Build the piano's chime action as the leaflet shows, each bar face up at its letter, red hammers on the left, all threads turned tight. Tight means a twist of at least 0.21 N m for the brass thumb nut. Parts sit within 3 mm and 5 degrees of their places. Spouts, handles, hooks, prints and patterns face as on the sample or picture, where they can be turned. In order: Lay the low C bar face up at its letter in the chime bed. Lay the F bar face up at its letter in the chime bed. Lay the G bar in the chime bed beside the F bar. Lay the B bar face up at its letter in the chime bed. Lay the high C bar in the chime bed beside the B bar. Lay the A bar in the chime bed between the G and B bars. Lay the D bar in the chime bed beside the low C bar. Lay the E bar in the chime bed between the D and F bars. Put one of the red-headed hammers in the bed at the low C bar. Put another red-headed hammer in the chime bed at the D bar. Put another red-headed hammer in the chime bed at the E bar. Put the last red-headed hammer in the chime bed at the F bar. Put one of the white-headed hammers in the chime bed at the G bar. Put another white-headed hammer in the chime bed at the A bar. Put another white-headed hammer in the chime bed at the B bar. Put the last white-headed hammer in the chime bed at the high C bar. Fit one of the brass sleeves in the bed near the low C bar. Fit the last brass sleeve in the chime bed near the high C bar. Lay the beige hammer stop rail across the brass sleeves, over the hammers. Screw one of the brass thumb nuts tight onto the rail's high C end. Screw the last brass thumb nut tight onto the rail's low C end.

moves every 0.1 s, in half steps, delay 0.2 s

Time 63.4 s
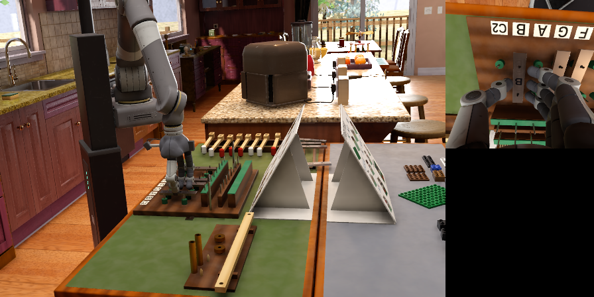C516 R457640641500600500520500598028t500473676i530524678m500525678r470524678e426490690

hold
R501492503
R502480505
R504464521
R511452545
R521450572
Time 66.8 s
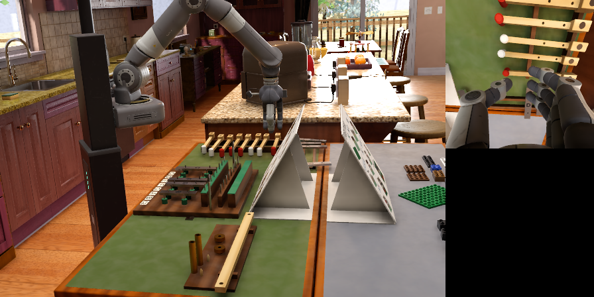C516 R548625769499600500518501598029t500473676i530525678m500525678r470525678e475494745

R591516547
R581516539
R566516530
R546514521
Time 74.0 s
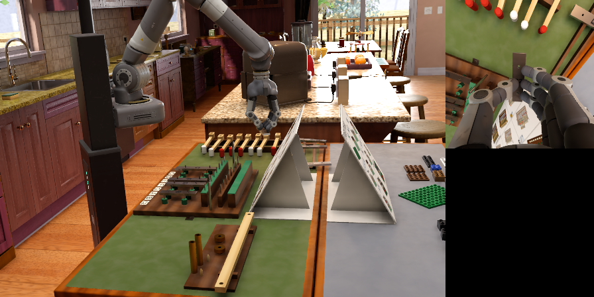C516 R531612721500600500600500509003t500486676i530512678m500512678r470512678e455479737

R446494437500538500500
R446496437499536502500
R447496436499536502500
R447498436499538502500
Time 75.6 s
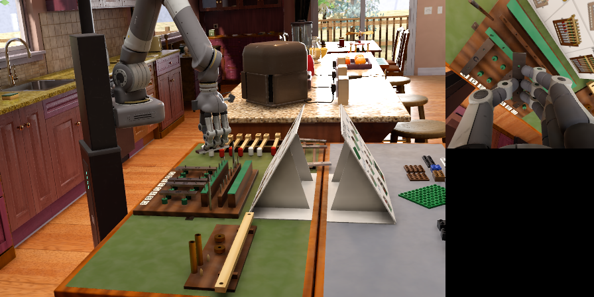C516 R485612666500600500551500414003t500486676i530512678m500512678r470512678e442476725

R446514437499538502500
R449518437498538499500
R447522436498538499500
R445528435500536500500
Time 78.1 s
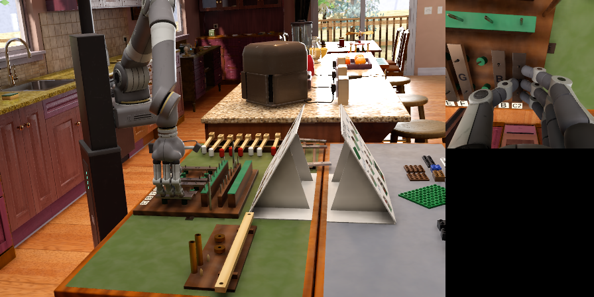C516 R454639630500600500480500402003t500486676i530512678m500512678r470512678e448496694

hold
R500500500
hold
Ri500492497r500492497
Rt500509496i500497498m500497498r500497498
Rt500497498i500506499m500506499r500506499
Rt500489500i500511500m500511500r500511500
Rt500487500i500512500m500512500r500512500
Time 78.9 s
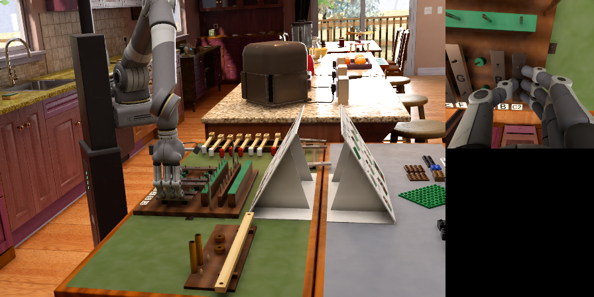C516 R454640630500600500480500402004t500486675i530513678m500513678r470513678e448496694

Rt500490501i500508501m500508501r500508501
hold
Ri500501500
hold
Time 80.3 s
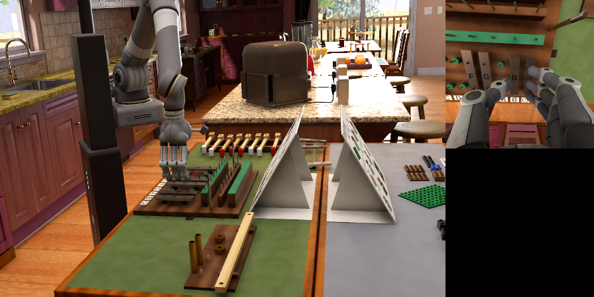C516 R463624640501600499478499402027t500474676i530524678m500524678r470524678e448485709

R567470577502504501500
R569476578502504501500e501480551
R569480578502504501500
R567482577
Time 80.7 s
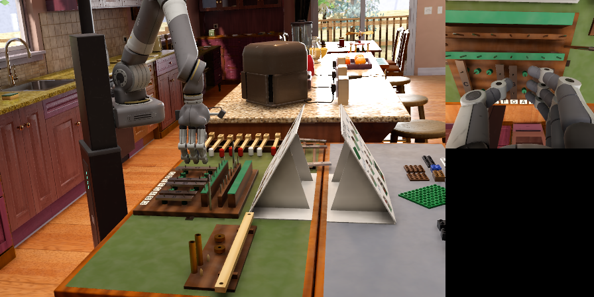C516 R478617657500600500475500403027t500474676i530524678m500524678r470524678e449480723

R568486579500502500500
R569486580500504500500
R569488580
R570492579503504499500
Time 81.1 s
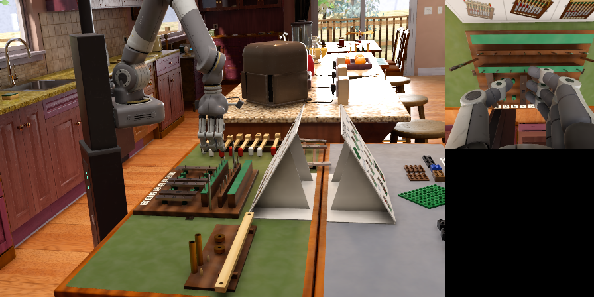C516 R491614672500600499473499404027t500474676i530524678m500524678r470524678e449478731

R569494578
R568494579500502500500
R568496582500504500500
R571498581
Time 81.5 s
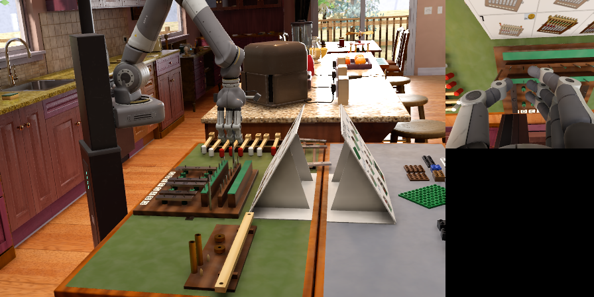C516 R506612690500600500471500404027t500474676i530524678m500524678r470524678e452477739

R569500580501504498500
R569500580
R568500579500504500500
R569502578
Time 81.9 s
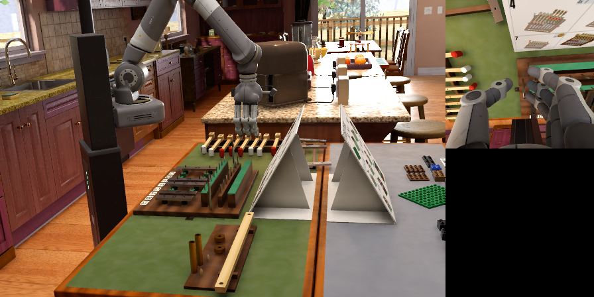C516 R522612708500600500468500405027t500474676i530524678m500524678r470524678e457479747

R570502579501502498500
R569504580501504498500
R567506581e533526528
R569508580501502498500
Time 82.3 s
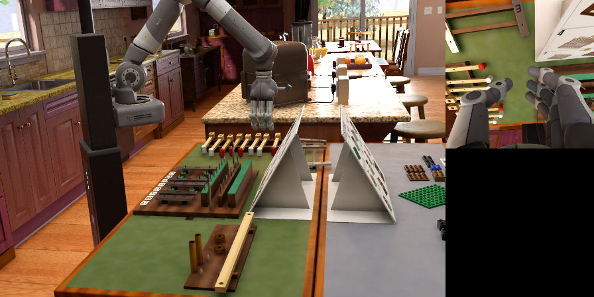C516 R537612725500600500466500406027t500474676i530524678m500524678r470524678e463483755

R570508579501504498500
R569508580
R569510580500502500500
R568512579500504500500
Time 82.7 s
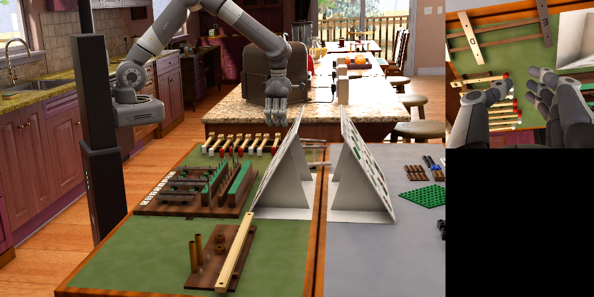C516 R555614745500600500463500407027t500474676i530524678m500524678r470524678e473492764

R568514579501504498500
R568514579501504498500
R569516578
R569520578501502498500
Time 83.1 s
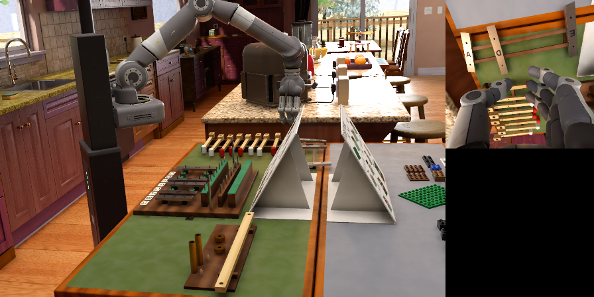C516 R568616761499600500461499408027t500474676i530524678m500524678r470524678e480501770

R567524577501504498500
R566526574
R560528568501502498500
R555532561501504498500
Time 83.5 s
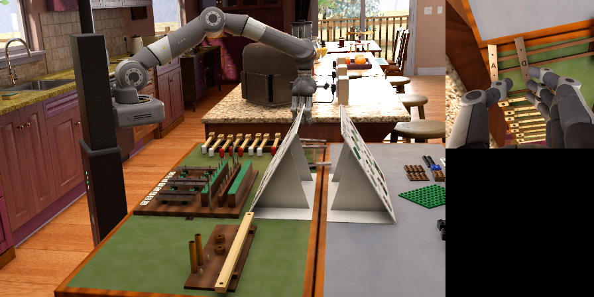C516 R585622780499600500458499409027t500474676i530524678m500524678r470524678e491522778

R544534548
R533534535
R520528521
R509520508
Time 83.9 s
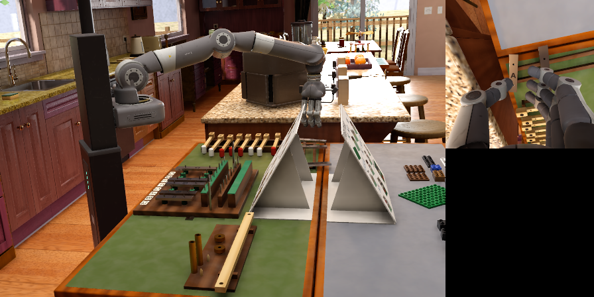C516 R594629791499600499457499410027t500474676i530524678m500524678r470524678e498543779

R503510502
R502504501
hold
hold
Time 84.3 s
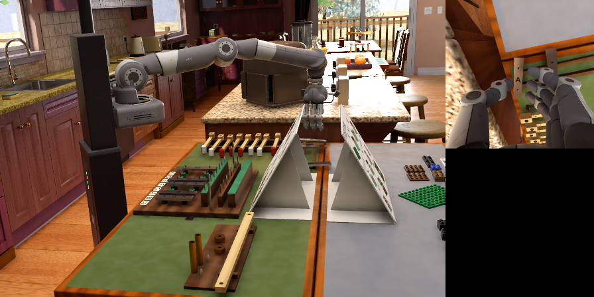C516 R595632792499600500457500410027t500474676i530524678m500524678r470524678e499547778

hold
R494510503t500505500i500495500m500494500r500494500
R484522507
R478532511t500505500i500495500m500494500r500494500
R478538511t500505500i500495500m500495500r500495500
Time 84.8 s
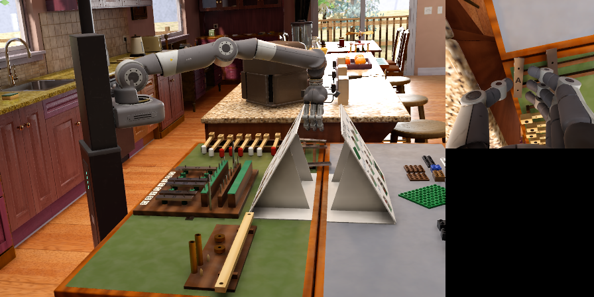C516 R594634793500600500457500410023t500476676i530522678m500522678r470522678e498545780

R484540507t500501500i500499500m500499500r500499500
R491534504t500506498i500497499m500496499r500496499
R497524501t500502499i500499499m500498499r500498499
R500516500t500507498i500497499m500496499r500496499
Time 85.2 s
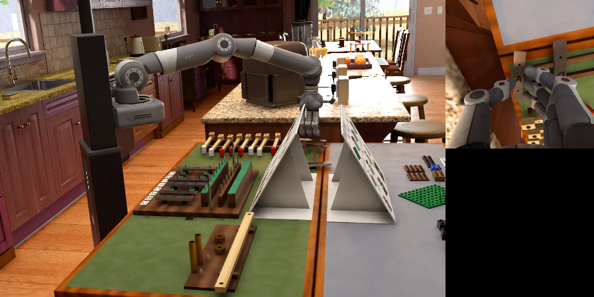C516 R591641795500600500457500410014t500480676i530517678m500517678r470517678e497543782

Rt500510496i500495498m500494498r500494498
Rt500511496i500494499m500493498r500494498
Rt500497502i500501501m500503501r500503501
Rt500496503i500502502
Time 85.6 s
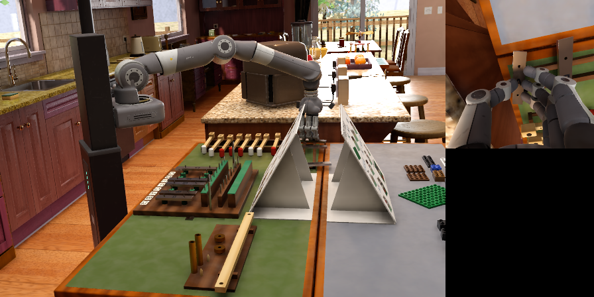C516 R590645795500600500457500410004t500486674i530515677m500513677r470513677e498545782

Rt500497501i500502501m500501500r500501500
Rt500505498i500498499m500496499r500496499
Rt500511495i500494498m500492498r500493498
Rt500512495i500493498m500492498r500493498
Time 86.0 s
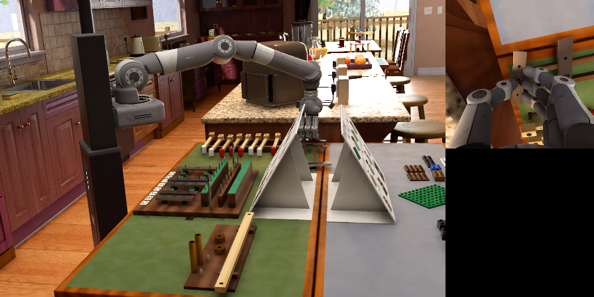C516 R590645795500600500457500410008t500484676i530515678m500515678r470515678e497545782

hold
Rr500494498
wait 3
R500498500
hold
R500494500
R500488500
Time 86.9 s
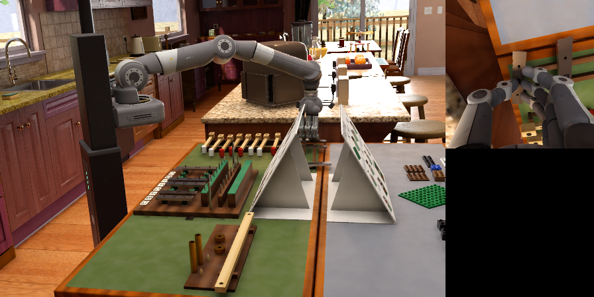C516 R590644795500600500457500410003t500486675i530513677m500512678r470512678e497545782

R500478500
R500474500
R500476500
R500484500
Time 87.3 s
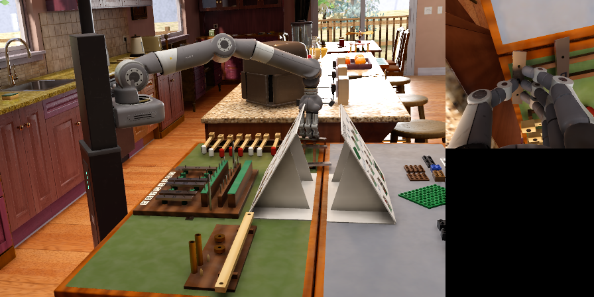C516 R590641795500600500457500410003t500486675i530513677m500512678r470512678e497543782

R500492500
hold
hold
R496486495
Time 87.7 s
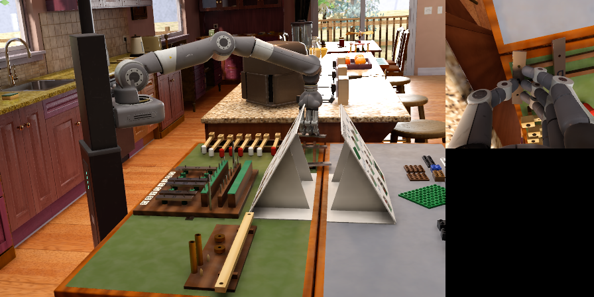C516 R590638795500600500457500410003t500486675i530513677m500512678r470512678e497541782

R490474490
R473460471
R455454449500498500500
R441450434500496500500
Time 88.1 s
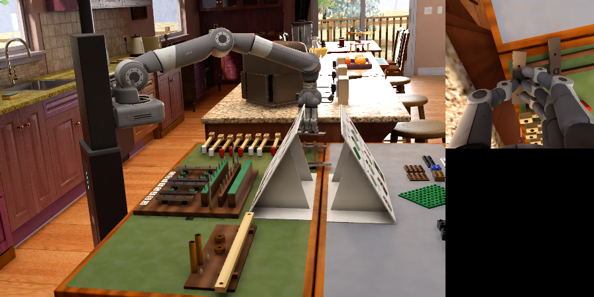C516 R589635793500600500457500410003t500486675i530513677m500512678r470512678e496537783

R432456425500496500500
R429462423499496502500e455406466
R428466420499496502500e458418465
R428470420499496502500e457428467
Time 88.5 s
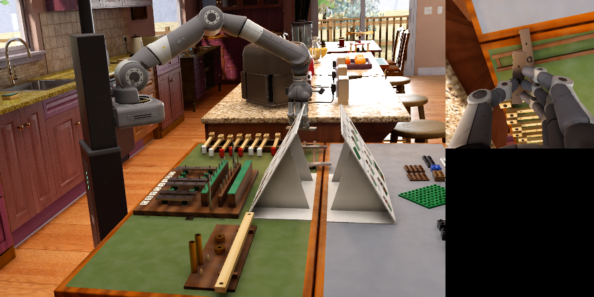C516 R573624776501600500459501409003t500486675i530513677m500512678r470512678e485510777

R428474420499496502500
R428476420
R427476418499496502500
R426478419
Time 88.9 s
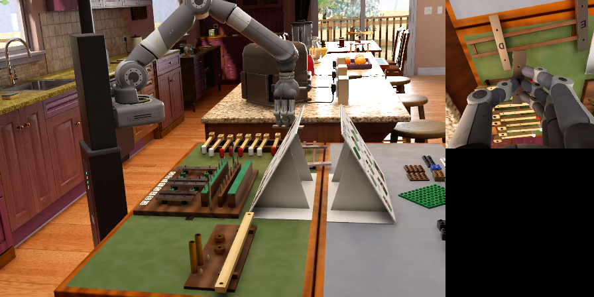C516 R559619761501600500462501408003t500486675i530513677m500512678r470512678e477498772

R428480420499496502500
R429482419499496502500
R427482418499496502500
R426484419499496502500
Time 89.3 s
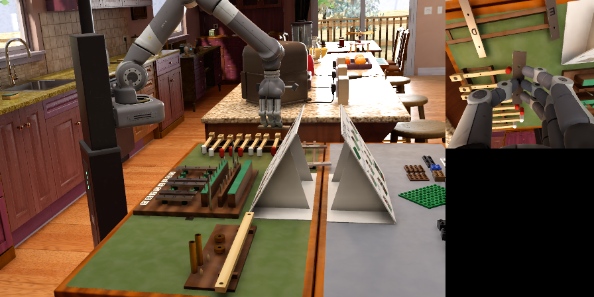C516 R541614741501600500465500406003t500486675i530513677m500512678r470512678e465485762

R426486419499496502500
R427488418499496502500
R427488418501496503500
R426490419501496503500
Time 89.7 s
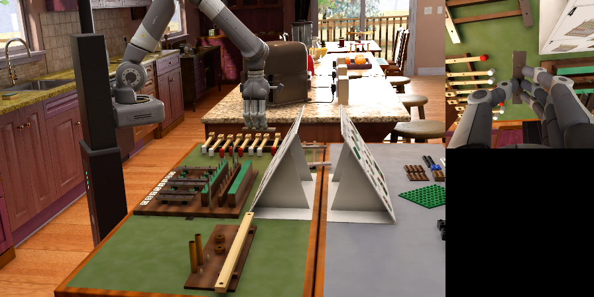C516 R527611725501600500468500405003t500486675i530513677m500512678r470512678e458479756

R425492417499496502500
R425494417
R426496419500496500500
R426498419500496500500
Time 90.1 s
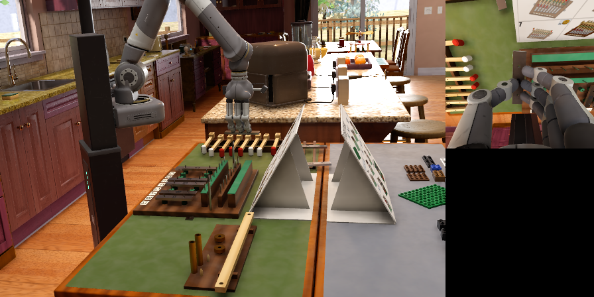C516 R511609707500600500471500404003t500486675i530513677m500512678r470512678e450475749

R427500418499496502500
R427504418499496502500
R426508419499496502500
R426510419500496500500
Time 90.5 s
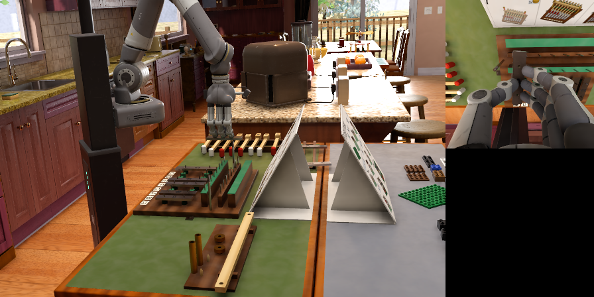C516 R494609689500600500474500404003t500486675i530512677m500512678r470512678e444473742

R426514419500496500500
R427520418499496502500
R430526421497496501500e502514448
R432536425
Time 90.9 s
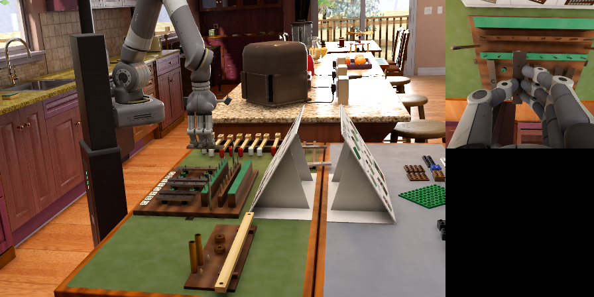C516 R478612671500600501477501403003t500486675i530512677m500512678r470512678e443474734

R435546431500498500500
R449552444500496500500
R464556459
R477552476
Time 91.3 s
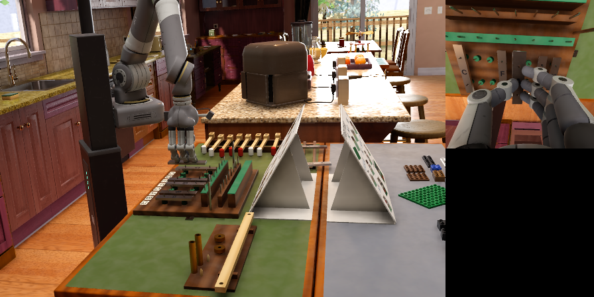C516 R463621655500600501479501402003t500486675i530513677m500512678r470512678e444478721

R489544487
R496530495
R498518499
hold
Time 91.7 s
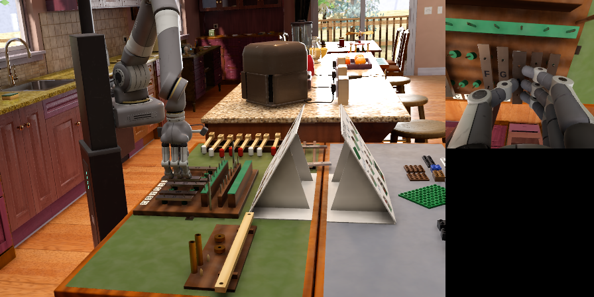C516 R459632650500600501480501402003t500486675i530513677m500512678r470512678e448484710

R500502500
hold
hold
hold
R500504500
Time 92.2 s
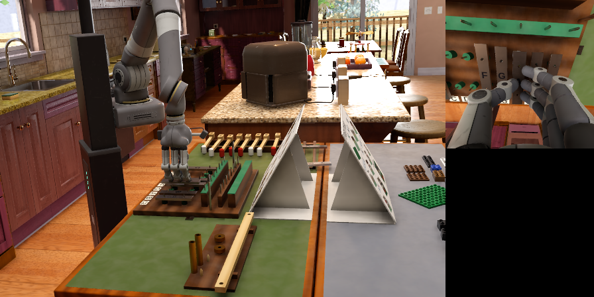C516 R459634650500600500480500402003t500486675i530512677m500512678r470512678e448486709

R500512500
R500516500
R500518500
R500518500
R499516502
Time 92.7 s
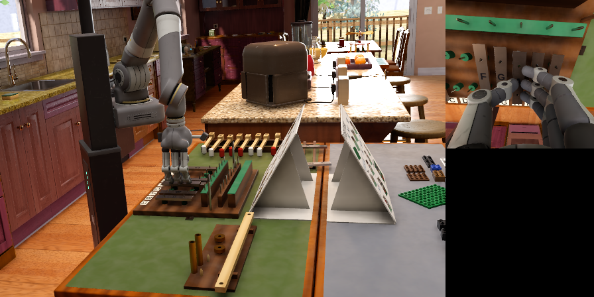C516 R459636650500600500480500402003t500486675i530512677m500512678r470512678e449487708

R500514500
R500510500
hold
hold
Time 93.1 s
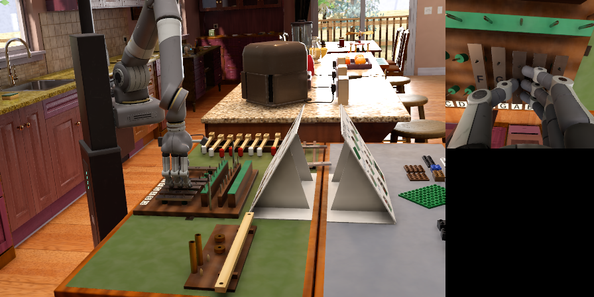C516 R459640650500600500480500402003t500486675i530512677m500512678r470512678e450489705

Rt500509496i500497498m500496498r500496498
Rt500500498i500504499m500503499r500503499
Rt500490501i500511501m500511500r500511501
Rt500487502i500512502m500512501r500513501
Rt500487502i500509501m500510501
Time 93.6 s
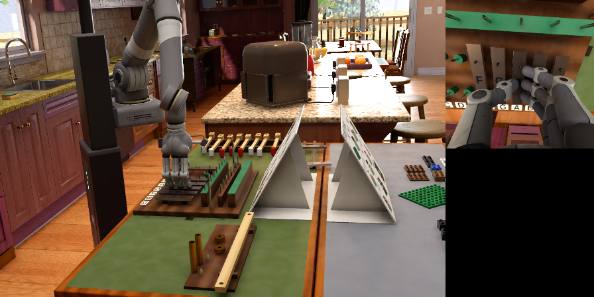C516 R459640650500600500480500402008t500484674i530516677m500515677r470515677e450489705

Rt500493501i500505500
Rm500503500r500503500
Ri500503500
Rm500502500r500503500
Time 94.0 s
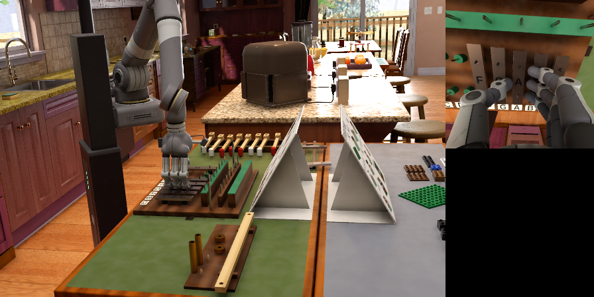C516 R459640650500600500480500402028t500473676i530524678m500524678r470524678e450489705

R500500500
R500492500i500503501m500502500
R500480500r500502501
R508458507i500500501m500500501
R518434517i500499500m500499500r500499500
R532422532
